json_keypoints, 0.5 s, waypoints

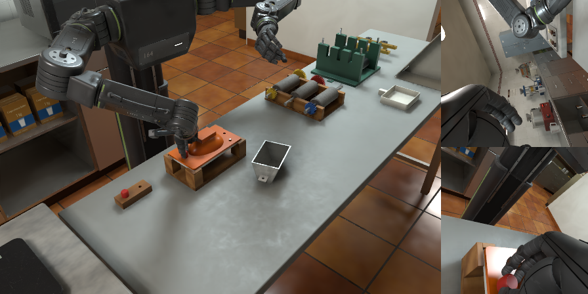R 416 -158 93, 0 0 -100, -82 58 0, 11, tips 13 26 104, 22 49 105, 4 51 105, -9 36 47, -18 35 43. L 521 111 322, 92 -5 -39, -8 95 -31, 25, tips 13 -20 104, 18 -59 105, 4 -58 106, -10 -59 102, -23 -60 92. Base. Camera 1179 -634 761, -63 50 -59, 65 76 -4
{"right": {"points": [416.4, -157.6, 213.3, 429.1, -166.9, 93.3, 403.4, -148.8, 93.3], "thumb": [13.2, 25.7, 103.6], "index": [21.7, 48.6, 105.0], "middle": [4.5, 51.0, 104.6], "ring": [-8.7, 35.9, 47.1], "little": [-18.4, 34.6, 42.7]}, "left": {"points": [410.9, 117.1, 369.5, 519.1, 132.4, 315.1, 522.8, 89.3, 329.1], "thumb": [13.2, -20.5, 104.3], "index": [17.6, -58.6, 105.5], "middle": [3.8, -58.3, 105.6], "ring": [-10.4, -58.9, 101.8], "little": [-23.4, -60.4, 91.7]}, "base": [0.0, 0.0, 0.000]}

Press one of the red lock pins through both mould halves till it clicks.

{"right": {"points": [416.3, -157.5, 193.7, 424.1, -163.6, 73.7, 407.8, -152.1, 73.7], "thumb": [16.8, 55.5, 90.0], "index": [17.4, 33.6, 98.3], "middle": [4.5, 35.8, 97.6], "ring": [-9.0, 35.4, 46.8], "little": [-18.0, 34.6, 42.6]}, "left": {"points": [411.1, 117.2, 369.4, 519.3, 132.6, 314.9, 523.0, 89.4, 329.1], "thumb": [13.1, -20.2, 104.7], "index": [18.1, -59.4, 105.4], "middle": [3.9, -58.3, 105.5], "ring": [-10.3, -59.0, 101.8], "little": [-23.5, -60.4, 91.7]}, "base": [0.0, 0.1, 0.000]}
